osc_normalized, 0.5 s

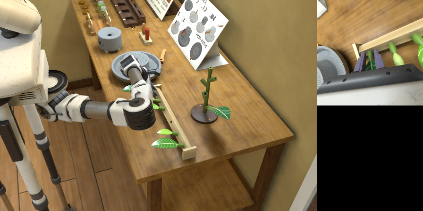R 652 195 58, 48 18 -86, -2 -98 -22, 24. Base. Camera 416 -1002 1088, 16 72 -68, 98 -21 1

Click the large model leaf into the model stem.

[-0.020, -0.005, 0.013, 0.000, 0.000, 0.000, 1.00, 0.000, 0.000, 0.000]
